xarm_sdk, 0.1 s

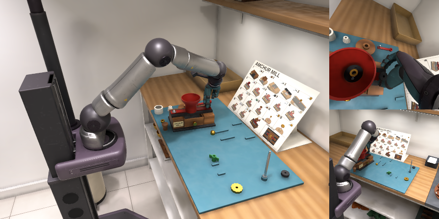R 605 167 106, -18 -7 -98, 41 90 -14, 41, tips 10 14 125, 24 70 126, 6 70 125, -10 41 66, -22 39 59. Base. Camera 113 -861 748, 22 83 -51, 96 -28 -5
arm.set_servo_cartesian([605.5, 166.9, 105.7, -171.7, -7.5, 154.6])
arm.set_gripper_position(364)
arm.move_thumb(10.1, 14.1, 124.7)
arm.move_index(23.9, 70.2, 125.6)
arm.move_middle(6.5, 70.3, 125.1)
arm.move_ring(-10.2, 40.5, 65.7)
arm.move_little(-21.8, 38.7, 59.3)
base.move(0.0, 0.0, 0.0)

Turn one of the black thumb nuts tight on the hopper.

arm.set_servo_cartesian([605.7, 179.7, 106.1, -171.9, -7.8, 154.6])
arm.set_gripper_position(254)
arm.move_thumb(18.7, 31.6, 122.7)
arm.move_index(24.2, 70.7, 125.5)
arm.move_middle(6.5, 70.1, 125.7)
arm.move_ring(-10.2, 40.4, 65.9)
arm.move_little(-21.5, 38.6, 59.2)
